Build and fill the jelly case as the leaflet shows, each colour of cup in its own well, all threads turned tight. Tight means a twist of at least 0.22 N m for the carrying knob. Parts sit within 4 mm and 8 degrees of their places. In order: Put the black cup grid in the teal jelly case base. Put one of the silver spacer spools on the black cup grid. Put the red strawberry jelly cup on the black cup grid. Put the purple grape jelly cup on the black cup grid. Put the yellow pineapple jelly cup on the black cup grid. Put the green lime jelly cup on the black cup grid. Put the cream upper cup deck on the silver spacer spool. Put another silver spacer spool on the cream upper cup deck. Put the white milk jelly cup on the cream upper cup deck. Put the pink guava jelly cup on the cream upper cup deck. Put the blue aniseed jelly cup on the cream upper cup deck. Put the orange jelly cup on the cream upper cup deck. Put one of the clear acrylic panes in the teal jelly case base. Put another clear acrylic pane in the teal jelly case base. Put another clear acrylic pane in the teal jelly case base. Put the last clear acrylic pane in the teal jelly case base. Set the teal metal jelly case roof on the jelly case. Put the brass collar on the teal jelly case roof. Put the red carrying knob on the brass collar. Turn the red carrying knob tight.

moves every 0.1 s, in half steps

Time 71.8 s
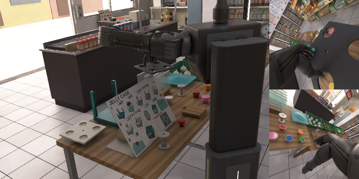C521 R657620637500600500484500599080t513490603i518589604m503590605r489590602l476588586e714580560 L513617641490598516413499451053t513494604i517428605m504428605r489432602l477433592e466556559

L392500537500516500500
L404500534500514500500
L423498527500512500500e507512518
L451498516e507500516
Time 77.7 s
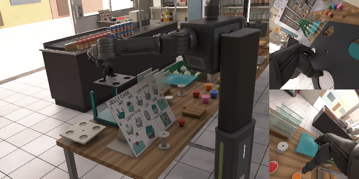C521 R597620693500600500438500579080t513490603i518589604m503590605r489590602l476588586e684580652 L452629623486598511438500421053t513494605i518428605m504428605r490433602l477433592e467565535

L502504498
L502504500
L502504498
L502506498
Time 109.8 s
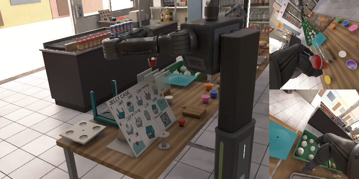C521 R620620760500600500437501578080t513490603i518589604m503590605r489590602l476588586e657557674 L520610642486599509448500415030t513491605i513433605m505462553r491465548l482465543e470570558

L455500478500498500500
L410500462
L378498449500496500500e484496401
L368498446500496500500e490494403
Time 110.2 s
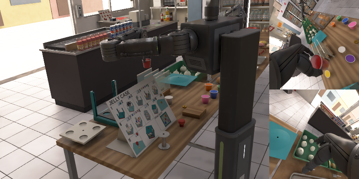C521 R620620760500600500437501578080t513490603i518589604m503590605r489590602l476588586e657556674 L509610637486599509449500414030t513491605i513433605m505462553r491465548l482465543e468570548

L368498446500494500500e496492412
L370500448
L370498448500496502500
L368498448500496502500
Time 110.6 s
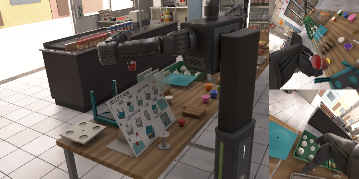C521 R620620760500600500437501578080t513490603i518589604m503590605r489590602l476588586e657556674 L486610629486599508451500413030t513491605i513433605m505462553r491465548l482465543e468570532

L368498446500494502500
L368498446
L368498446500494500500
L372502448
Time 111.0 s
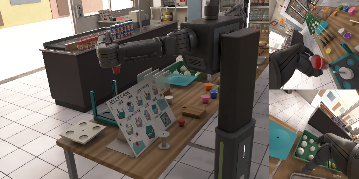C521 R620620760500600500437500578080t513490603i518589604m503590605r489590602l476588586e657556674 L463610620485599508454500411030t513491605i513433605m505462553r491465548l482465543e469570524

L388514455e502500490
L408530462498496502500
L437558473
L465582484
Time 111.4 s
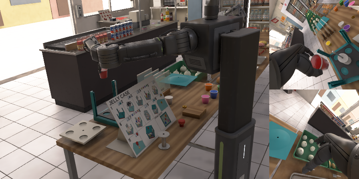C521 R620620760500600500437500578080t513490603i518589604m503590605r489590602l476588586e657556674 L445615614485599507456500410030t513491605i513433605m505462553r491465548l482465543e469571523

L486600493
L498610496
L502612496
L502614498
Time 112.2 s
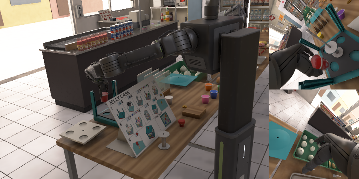C521 R620620760500600500437500578080t513490603i518589604m503590605r489590602l476588586e657556674 L444653613485599507456500410030t513491605i513433605m505462553r491465548l482465543e470584528

L502596496
L500580498
L502550498
L502524498
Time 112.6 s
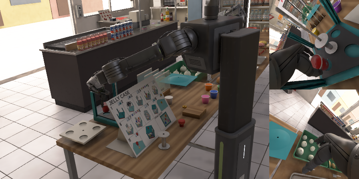C521 R620620760500600500437501578080t513490603i518589604m503590605r489590602l476588586e657556674 L444668613485599507456499410030t513491605i513433605m505462553r491465548l482465543e472592533

hold
hold
hold
hold
hold
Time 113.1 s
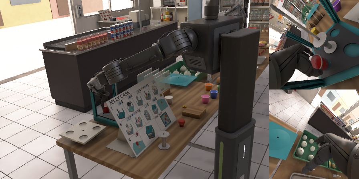C521 R620620760500600500437500578080t513490603i518589604m503590605r489590602l476588586e657556674 L444669613485599507456499410030t513491605i513433605m505462553r491465548l482465543e472593533

L502496500
hold
hold
hold
L502504498
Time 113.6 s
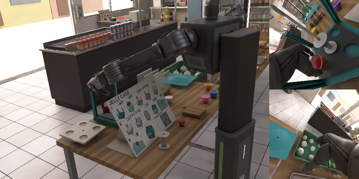C521 R620620760500600500437500578080t513490603i518589604m503590605r489590602l476588586e657556674 L444669613485599507456499410030t513491605i513433605m505462553r491465548l482465543e472593533

L504510500
L504516500
L504516498
L504514498
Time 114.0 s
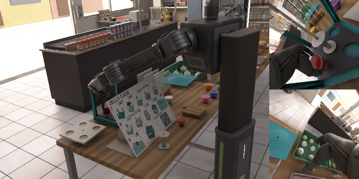C521 R620620760500600500437501578080t513490603i518589604m503590605r489590602l476588586e657556674 L444671613485599507456499410030t513491605i513433605m505462553r491465548l482465543e473594534

L504512498
hold
hold
L500500498
hold
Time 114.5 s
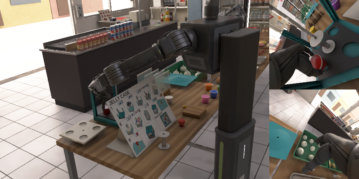C521 R620620760500600500437500578080t513490603i518589604m503590605r489590602l476588586e657556674 L445673613485599507456499410030t513491605i513433605m505462553r491465548l482465543e473595534

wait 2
Lt500495500i500505500
L502496498t500499500i500501500
L502494498t500501500i500499500
L500492498t500502500i500499500
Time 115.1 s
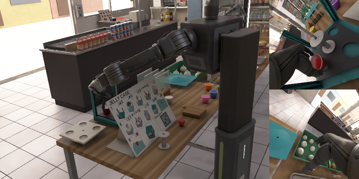C521 R620620760500600500437501578080t513490603i518589604m503590605r489590602l476588586e657556674 L445673613485599507456499410032t513492605i513432606m505462553r491465548l482465543e473595534

L500482498t500502500i500498500
L500466498t500503500i500497500e492478494
L500440496t500507500i500491500m500501504r500501502l500500501e489462483
L500416496t500505500i500493500m500500505r500501505l500501505e487452475
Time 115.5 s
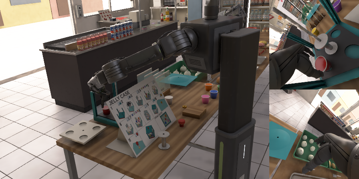C521 R620620760500600500437501578080t513490603i518589604m503590605r489590602l476588586e657556674 L445666613484599507456499410041t513497605i513425606m505463555r491466549l482465544e472592533

L500394498m500500505e487448471
L500382498m500500505l500501502e489446470
L502374498m500500504r500500502l500500501e491446472
L500370498m500501504l500500501
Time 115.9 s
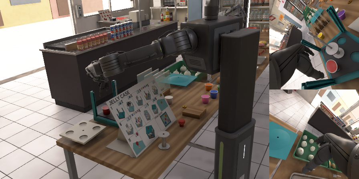C521 R620620760500600500437501578080t513490603i518589604m503590605r489590602l476588586e657556674 L444646613484599507456499410043t513499605i513423606m505463561r491466553l481467548e470582527

L502368498r500500502
L500372498m500500501l501500501
L502386498r500500502l501500501
L500406498
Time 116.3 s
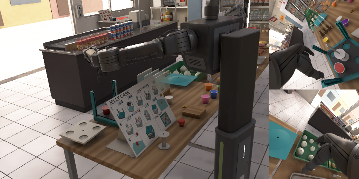C521 R620620760500600500437500578080t513490603i518589604m503590605r489590602l476588586e657556674 L444625613484599507456499410043t513499605i513423606m505463562r491466555l482467549e469575523

L500440496l500500501
L500470498
hold
hold
Ll501501500
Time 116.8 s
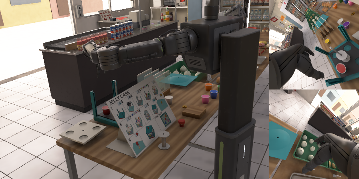C521 R620620760500600500437501578080t513490603i518589604m503590605r489590602l476588586e657556674 L444619613485599507456499410043t513499605i513423606m505463562r491466556l482467550e469573523

hold
hold
hold
L502500496
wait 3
B500500501
B500500507
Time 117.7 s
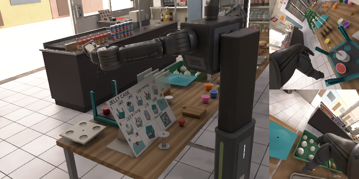C521 R620620760500600500437500578080t513490603i518589604m503590605r489590602l476588586e657556674 L444619613485599507456499410043t513499605i513423606m505463562r491466556l482468550e469573523

B500500520
B500500535
B500500548
L498500496502500500500 B499500558
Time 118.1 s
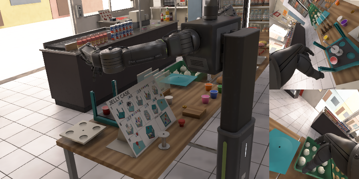C521 R596620761500600500429500570080t513490603i518589604m503590605r489590602l476588586e645556679 L439619595484599505467499406043t513499605i513423606m505463562r491466556l482468550e473573511

B499500566
B500500572
B500499573
B499499571
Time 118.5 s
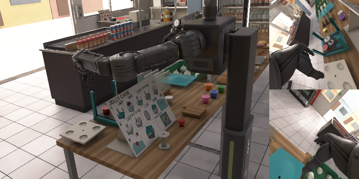C521 R553620756501600500415501553080t513490603i518589604m503590605r489590602l476588586e619556687 L435619560483599502488500401043t513499605i513423606m505463562r491466556l482468550e486573486

B499500567
B500500560
B500500549
B500500537
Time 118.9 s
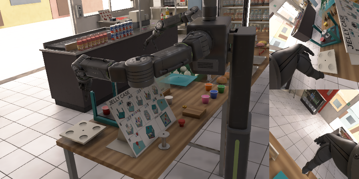C521 R520619746501600500408501538080t513490603i518589604m503590605r489590602l476588586e595556688 L437619533483599499505500400043t513499605i513423606m505463562r491466556l482468550e501573467

B500500523
hold
R504500500500500502500
hold
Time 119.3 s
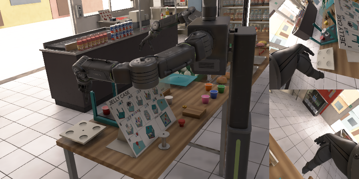C521 R515620744500600500407500536080t513490603i518589604m503590605r489590602l476588586e590556688 L437619529483599499507500400043t513499605i513423606m505463562r491466556l482468550e505573463

hold
hold
hold
Rm500498500
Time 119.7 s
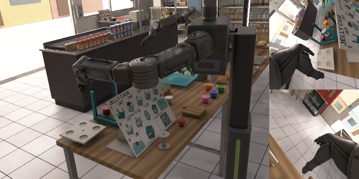C521 R515620744500600500407500536080t513490603i518589604m503590605r489590602l476588586e590556688 L437619529483599499507500400043t513499605i513423606m505463562r491466556l482468550e504573463

Ri498500500m500484499r500491501l500498501
Ri496500500m500463488r500464495l502480506
Ri496500500m501454468r502447473l505455497
Ri497500500m502465463r502457456l506449473
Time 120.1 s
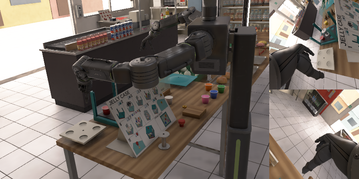C521 R515620744500600500407500536064t513490603i514589604m504544584r490542587l479553589e590556688 L437619529483599499507500400043t513499605i513423606m505463562r491466556l482468550e504573463

Rm501485474l503469461
Rr501497482l502490471
Rm500499495l500500487
Rm500500496r500501496l501500495
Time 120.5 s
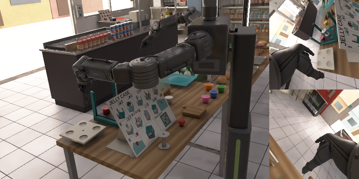C521 R515620744500600500407500536060t513489603i513589604m505536565r492533559l482532552e590556688 L437619529483599499507500400043t513499605i513423606m505463562r491466556l482468550e504573463

R505498482502494500500t500506501i500495501
R508498456504484502500t500511501i500490501
R509498424504472504500t500516503i500484503m500500498r500500498l500500499e552486502
R508496400506462504500t500502500i500497500m501500500r500500499e560486501
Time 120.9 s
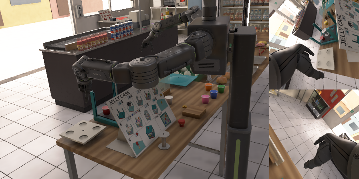C521 R516620736499600502403498526042t513502606i513576606m505537562r492534555l482533550e596555689 L437619529483599499507500400043t513499605i513423606m505463562r491466556l482468550e504573463

R505496388506456506500t500506500i500494500e558490499
R497498382508454506500t501522498i501478498m500500498r500500498l500501499e548502500
R491498381506454506500t500498499i500502499m499500500r500500501l500500501
R487498381506454506500t500492499r500500501l500500501
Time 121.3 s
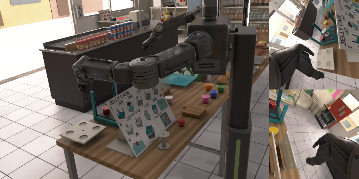C521 R515620717494600506400494500031t513509605i513569606m505537561r492534555l482533550e605554688 L437619529483599499507500400043t513499605i513423606m505463562r491466556l482468550e504573463

R487498381506452506500i499514500m500500501r500500501
R487498381508452506500
R493498382508452506500
R503498380508452506500
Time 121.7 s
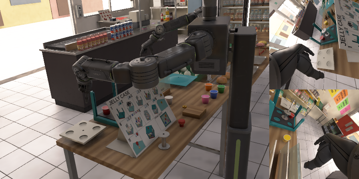C521 R512620697489599508404492472045t513500604i512578606m505537562r492534556l482533550e609556688 L437619529483599499507500400043t513499605i513423606m505463562r491466556l482468550e504573463

R519498377506452504500
R536498375506454504500
R546498374506454506500
R554498372506452506500
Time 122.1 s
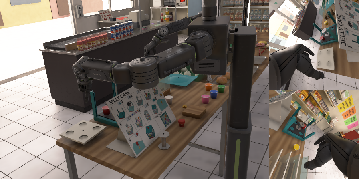C521 R518620676483598509416491447045t513500604i512578606m505537562r492534556l482533550e615560688 L437619529483599499507500400043t513499605i513423606m505463562r491466556l482468550e504573463

R556498372506452506500
R558500372508452504500
R553510382508452504500
R547526394508452504500
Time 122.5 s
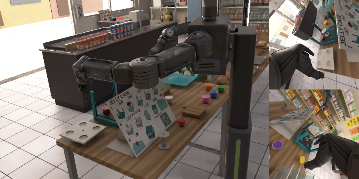C521 R526620655477597509435491425045t513500604i512578606m505537562r492534556l482533550e621568686 L437619529483599499507500400043t513499605i513423606m505463562r491466556l482468550e504573463

R536550415506452504500
R527578435506452504500e445450514
R518598455506452504500e419444516
R512610462506454506500e395456513
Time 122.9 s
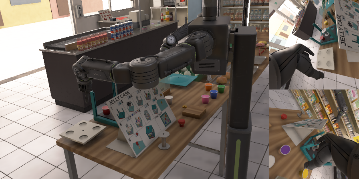C521 R530631645473596506455493411045t513500604i512578606m505537562r492534556l482533550e614562688 L437619529483599499507500400043t513499605i513423606m505463562r491466556l482468550e504573463

R507604470506458506500e395480509
R507590476506466504500e408500504
R507572478504470504500e410496498
R509564478504472504500e398480492
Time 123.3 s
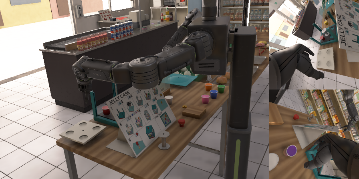C521 R531649640470595502479495402045t513500604i512578606m505537562r492534556l482533550e597559689 L437619529483599499507500400043t513499605i513423606m505463562r491466556l482468550e504573463

R507550486504478504500e401474486
R502530494e434478489
hold
hold
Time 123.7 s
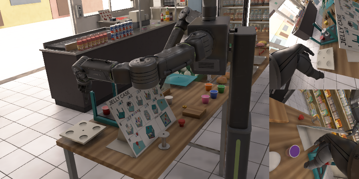C521 R531655638469595501486497401045t513500604i512578606m505537562r492534556l482533550e585556687 L437619529483599499507500400043t513499605i513423606m505463562r491466556l482468550e504573463

R504498500
hold
hold
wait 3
R502500502
